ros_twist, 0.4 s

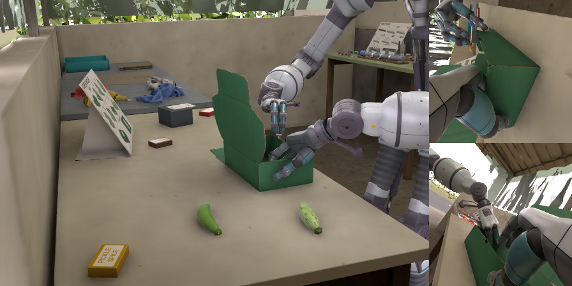R 479 -129 871, 39 54 -74, 43 61 67, 62, tips 21 17 153, 30 99 154, 6 99 155. L 634 58 826, 72 -16 -67, 22 97 1, 4, tips 22 -41 153, 31 -65 154, 6 -66 153. Base. Camera 1411 1058 1285, -48 -83 -28, -86 51 -3

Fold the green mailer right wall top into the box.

right_twist: {linear: {x: 0.000, y: 0.000, z: 0.000}, angular: {x: 0.00, y: 0.00, z: 0.00}}
right_gripper: {position: 0.062}
right_thumb: {thumb_x: 0.000, thumb_y: 0.000, thumb_z: 0.000}
right_index: {index_x: 0.000, index_y: 0.000, index_z: 0.000}
right_middle: {middle_x: 0.000, middle_y: 0.000, middle_z: 0.000}
left_twist: {linear: {x: -0.002, y: -0.003, z: -0.027}, angular: {x: 0.12, y: -0.29, z: -0.03}}
left_gripper: {position: 0.000}
left_thumb: {thumb_x: 0.000, thumb_y: 0.000, thumb_z: 0.000}
left_index: {index_x: 0.000, index_y: 0.000, index_z: 0.000}
left_middle: {middle_x: 0.000, middle_y: 0.000, middle_z: 0.000}
cmd_vel: {linear: {x: 0.000, y: 0.000}, angular: {z: 0.000}}
